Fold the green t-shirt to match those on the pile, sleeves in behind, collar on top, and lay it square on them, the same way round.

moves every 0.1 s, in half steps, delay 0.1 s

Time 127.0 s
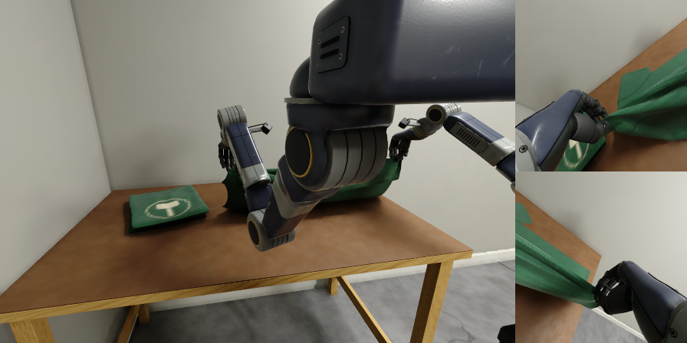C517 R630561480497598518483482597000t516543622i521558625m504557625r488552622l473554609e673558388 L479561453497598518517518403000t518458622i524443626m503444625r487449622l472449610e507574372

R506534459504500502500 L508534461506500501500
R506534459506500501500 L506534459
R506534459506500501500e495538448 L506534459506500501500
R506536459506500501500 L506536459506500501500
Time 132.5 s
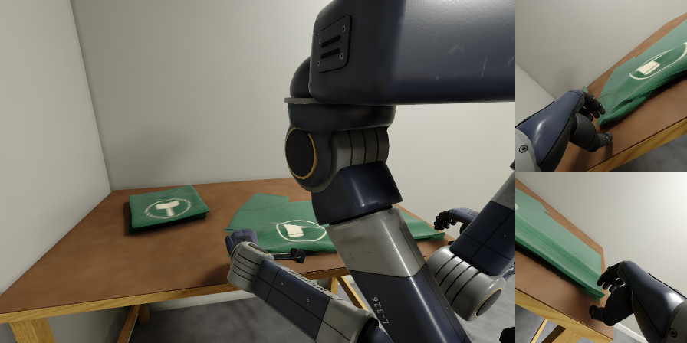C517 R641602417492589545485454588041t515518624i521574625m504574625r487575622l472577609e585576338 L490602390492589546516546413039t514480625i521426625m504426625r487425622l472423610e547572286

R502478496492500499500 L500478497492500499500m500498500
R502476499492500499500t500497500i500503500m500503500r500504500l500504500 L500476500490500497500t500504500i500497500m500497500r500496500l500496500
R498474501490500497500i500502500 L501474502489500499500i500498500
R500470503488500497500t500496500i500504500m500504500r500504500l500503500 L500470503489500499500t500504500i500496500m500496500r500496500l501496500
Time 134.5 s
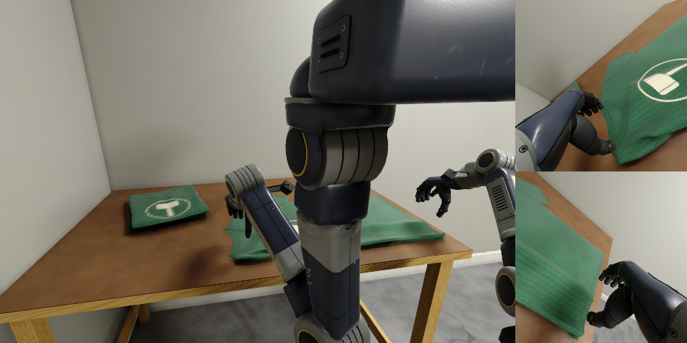C517 R636587438497598518482482597066t515506624i521587625m504588625r487588622l473588610e636589348 L489587412497598518518518403066t515494625i521412625m504413625r487412622l473413610e525590330

R487498558496500501500t500499500i500501500r500501500 L493498559494500499500m500499500
R487498558496500501500l499504499 L493500559
R488500560496500498500 L490502559497500500500
R488504563496500498500 L490504561494500499500
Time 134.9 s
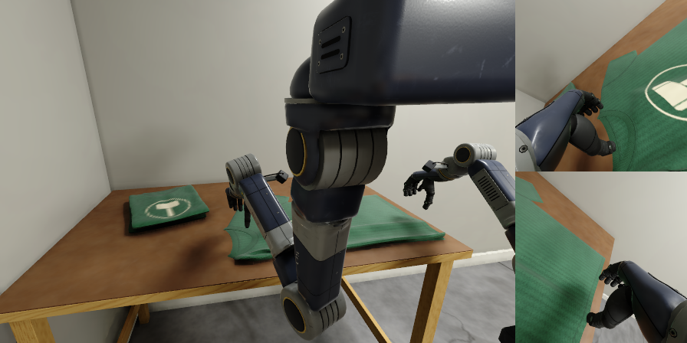C517 R633587452497599513482487598068t515505624i521588625m504588625r487589622l473589609e652585361 L487587425498599514518514403068t515495625i521412625m504412625r487411622l473413610e522588344

R488508565496500498500 L488508565494500499500
R486512567494500499500 L487512568494500499500
R488516565494500499500 L486516567494500499500
R489518564497500500500 L486518564494500499500
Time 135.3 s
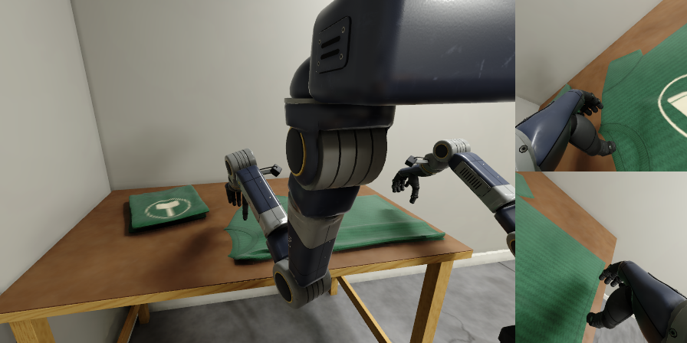C517 R630589467499600508482492598068t515505624i521588625m504588625r487589622l472591609e657578375 L484589440499600508518508402068t515495625i521412625m504412625r487411622l473413610e519584357

R490520559497500500500e508472549 L487520558497500500500
R491522553497500500500e504472545 L489522551497500500500
R493522543497500500500 L490522543497500500500
R494522535 L493522536
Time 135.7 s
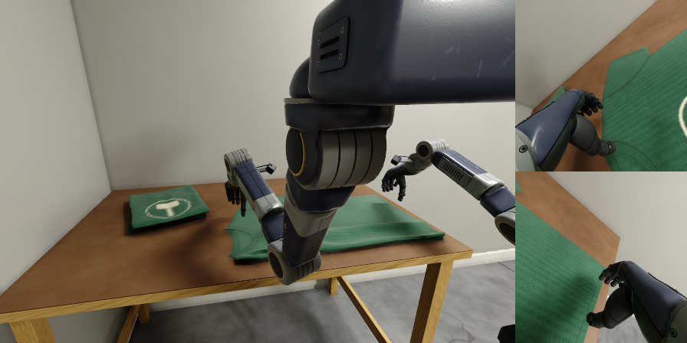C517 R628594480499600504482496598068t515505624i521588625m504588625r487589622l472591609e658572384 L482594453500600504517504402068t515495625i521412625m504412625r487411622l473413610e516580365

R495524526499500498500 L495522526500500500500
R495524519 L496522521498500501500
R497524515500500500500 L497526515
R498524514 L497526512500500500500
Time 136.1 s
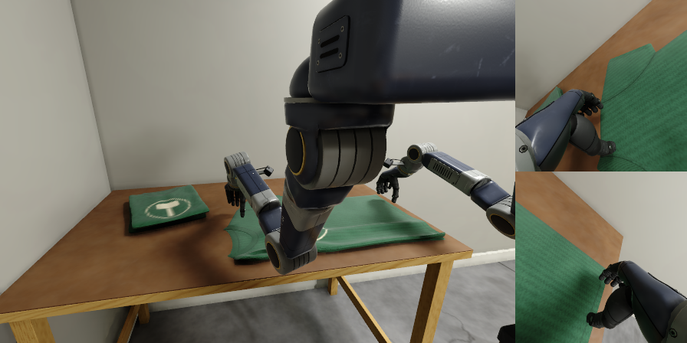C517 R627600486500600503482497598068t515505624i521588625m504588625r487589622l472591609e657571388 L481600459499600502517502402068t515495625i521412625m504412625r487411622l473413610e516579368

R497524510500500500500 L497524510
R498520504499500498500 L498520507
R500516500 L498516501500498500500
R500514497 L500514497
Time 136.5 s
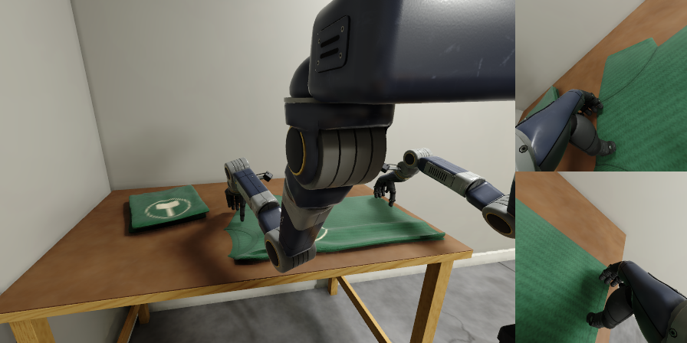C517 R627605488500600502482498598068t515505624i521588625m504588625r487589622l472591609e656571389 L480605461499600502517502402068t515495625i521412625m504412625r487411622l473413610e516578368

R499512498 L500510497500500500500
R499508498 L500508497
R500506497 L499508498
R500506497 L499506498
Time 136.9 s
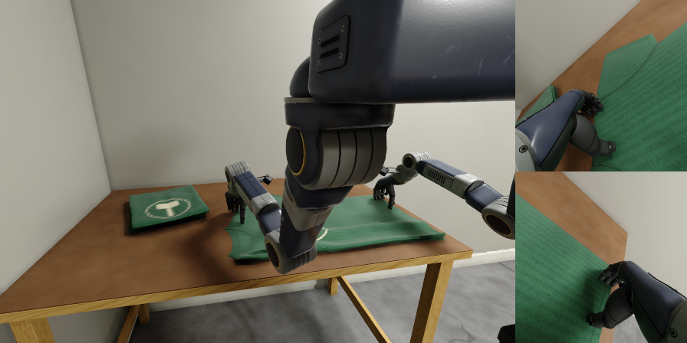C517 R627607488500600502482498598068t515505624i521588625m504588625r487589622l472591609e655571388 L480607461499600502518502402068t515495625i521412625m504412625r487411622l473413610e516579368

hold
hold
hold
Rt500506500i500495500m500495500r500495500l500495501 Lt500496500i500505500m500505500r500504500l499501499
L500504497l499501499
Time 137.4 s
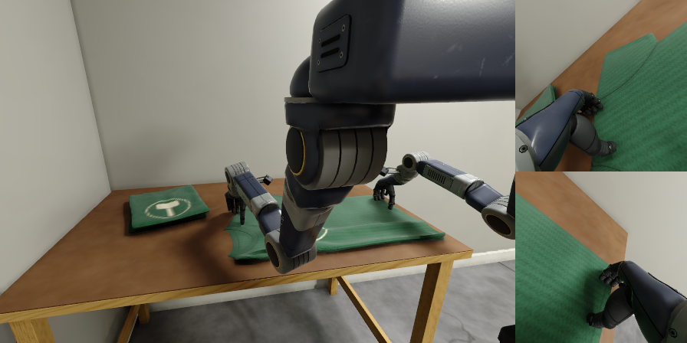C517 R627607488500600502482498598068t515505624i521588625m504588625r487589622l472591609e655571388 L480607461500600502518502402068t515495625i521412625m504412625r487411622l473413610e516579368

Rt500502500i500499500m500499500r500495500l500495500 Lr500504500l499500499
Rt501513500i500495500m500498500r500495500l500496500 Lt500496500m500502500l499498498
Rt502525497i499489499m500494499r500495500l500496500 Lt500496500
Rt502531496i499485499m500492499 Lt500496500
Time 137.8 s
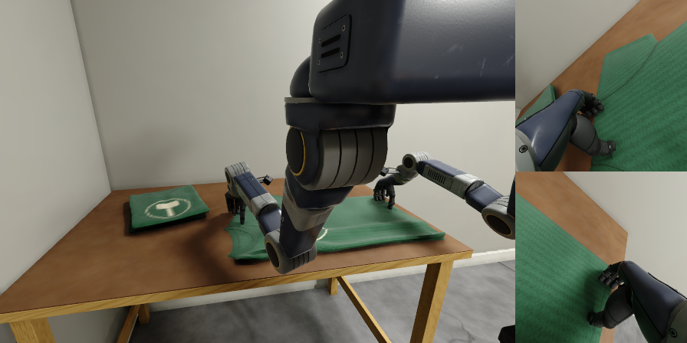C517 R627607488500600502482498598058t515511624i521583625m504584625r487582622l472583609e655571388 L480607461500600502518502402062t515493625i521416625m504416625r487416622l473416610e516579368

Rt501522496i500488499m500492499r500494500l500495500 Lt501490500i500506500m500503500r500507500l500505499
Rt500507499m500493500r500491500l500491500 Lt501479498i500512499m500507499
Rt499497502m500494501r500490500l500490500 Lt502473496i499515498m500509498r500506499l500505500
Rt499494502r500492500l500492500 Lt501481497m500509499r500507499l500506500
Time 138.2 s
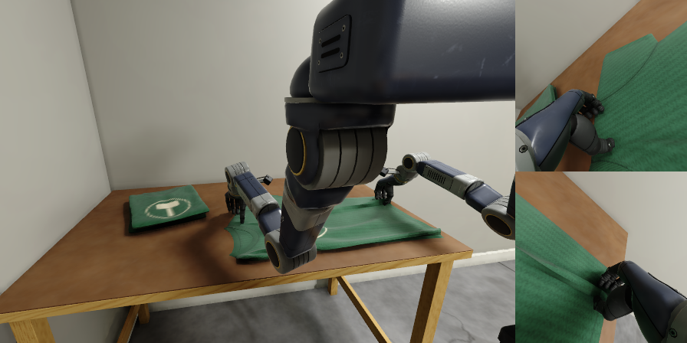C517 R627608488500600502482498598021t516536621i521570624m504574624r487574622l472575610e655572388 L480608461500600501518501402042t515481624i521425625m504421625r487422622l472420609e516579368

Rt499494502m500497500r500495500l500495500 Lt500494499i500507500m500507500r500509500l500509500
Rt499495501m500498500r500496500l500496500 Lt499503501m500505500r500510500l500510500
Rt500496501i500500501r500498500l500498500 Li500501500m500503500r500506500
Rt500493502i500503501m500502501r500503500l500503500 L500502497t499507502i500497501m500499501r500499500l500499501
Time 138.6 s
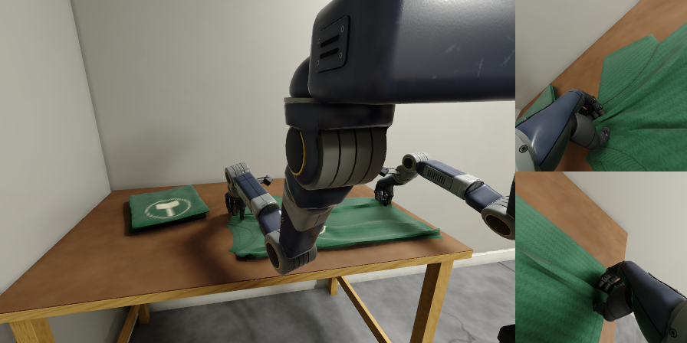C517 R627608488500600502482498598024t515531623i521569624m504570625r487566622l472568610e655572388 L480608461499600502518502402023t516470622i521433624m504430624r487432622l472430609e516579367

Rt500488502i500507501m500505501r500509500l500509500 Lt499510502i500492501m500494501r500492500l500492501
Rt499487501i500508500m500507500r500510500l500511500 Lt499512502i500490501m500493501r500490500l500490500
Rt499487501i500507500m500506500r500508500 Lt500511501i500491500
Rt500489500i500503500m500504500 Lt500510500i500494500
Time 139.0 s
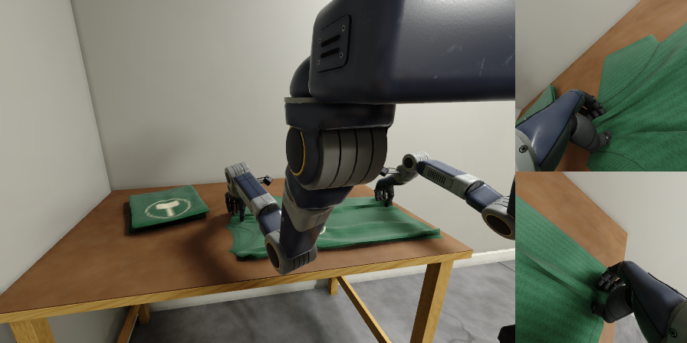C517 R627607488500600502482498598039t515522624i521575625m504576625r487575622l472578610e655571388 L480608461499600502518502402038t514478624i521425625m504424625r487424622l472423610e516579368

Rt500491500m500501500 Lt501508500m500499500
Lt501507500i500500501
Rt500504501i500495500m500495500r500495500l500497500 Lt501496501i500505500m500505500r500505500l500505500
hold
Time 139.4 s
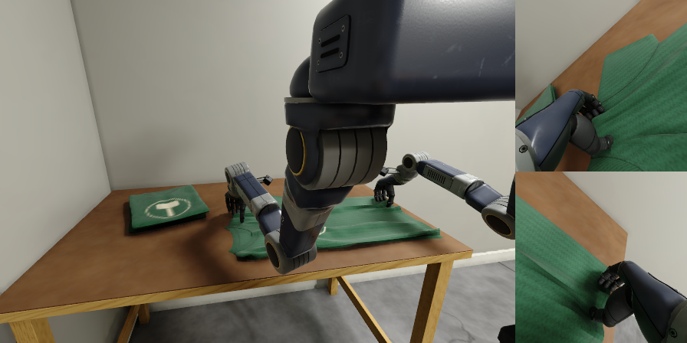C517 R627607488500600502482498598048t515515624i521577625m504578625r487578622l472579610e655571388 L480608461499600502518502402047t515485624i521422626m504423625r487423622l472421609e516579368

Ri500495500m500495500r500495500l500497500 Li500506500
Rt500505500m500497500l500497500 Lt500495500
Rt501510498i500495499m500497499r500495500l500493500 Lt501489498i500505499m500503499r500505500l501505500
Rt502522495i500489498m500495499r500495500l500493500 Lt502477494i500511497m500507498r500506500l501506500
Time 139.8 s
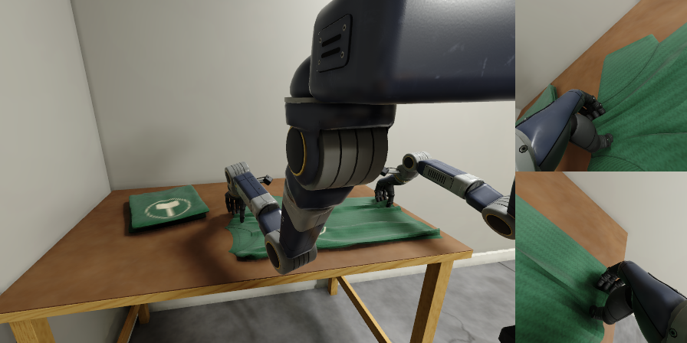C517 R627607488500600502482498598038t515519625i521572625m504572625r487572622l472575610e655571388 L480607461499600502518502402037t515481625i521428626m504428625r487428622l472426609e516579368

Rt503531490i500484496m500491498r500495500 Lt503469490i500516496m500510497r500506500l500506500
Rt502527491i500486496m500491498r500496500l501496499 Lt503474491i500514496m500509498r500504500l500504500
Rt501517494i499489497m500492499r500495500l501495500 Li500511497m500507499r500505500l500505500
Rt501509497m500494499r500494500l500494500 Lt501492498i499508498m500506500r500505500l500505500
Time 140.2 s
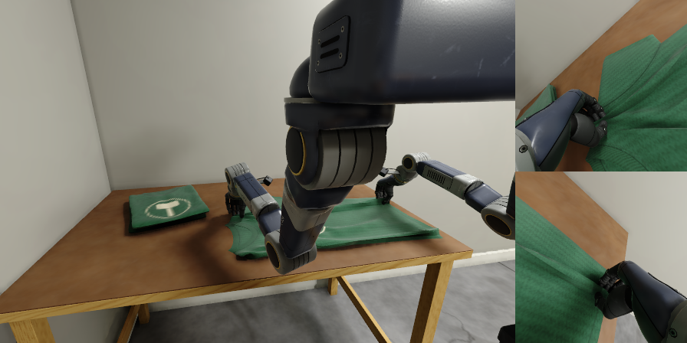C517 R627608488500600502482498598001t517545618i521560623m504563623r487566622l472568609e655572388 L480608461500600502518502402001t517455618i521440623m504437623r487435622l472433609e516579367

Rt500505499i499492499m500496500r500494500l500494500 Lt500496499i499507499r500505500l500505500
Rt500504499r500495500l500495500 Lt500497500r500504500l500504500
Rt501513494i500487496m500495499r500496500l500496500 Lt501487494i500513496m501507498r500504500l500504500
Rt502516493i500486495m500494498r500497500l500497500 Lt502485493i500514495m501507498r500504500l500503500
